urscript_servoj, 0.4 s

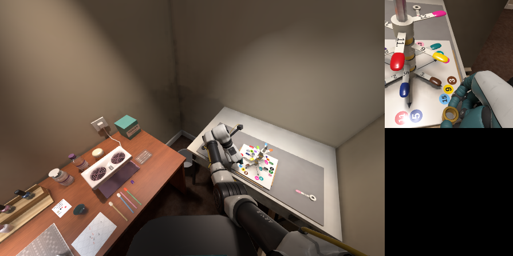R joints 32 -9 56 -36 -110 165, 479 -272 844, 27 -30 -92, -91 -40 -13, 8, tips 18 30 106, 18 62 108, 6 43 68, -9 41 61, -21 40 55. Torso joints 411. Base. Camera 77 -4 1516, 70 -1 -72, -2 -100 0
servoj([0.5606, -0.1504, 0.9829, -0.6337, -1.9234, 2.8770])
rq_move(234)
set_thumb([0.018, 0.030, 0.106])
set_index([0.018, 0.062, 0.108])
set_middle([0.006, 0.043, 0.068])
set_ring([-0.009, 0.041, 0.061])
set_little([-0.021, 0.040, 0.055])
set_torso([0.411])
set_base([0.000, 0.000, 0.0000])

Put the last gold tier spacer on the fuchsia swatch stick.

servoj([0.4644, -0.1196, 1.4254, -0.6332, -1.9240, 2.5699])
rq_move(240)
set_thumb([0.018, 0.031, 0.105])
set_index([0.019, 0.060, 0.107])
set_ring([-0.010, 0.041, 0.060])
set_base([0.000, 0.000, -0.0001])
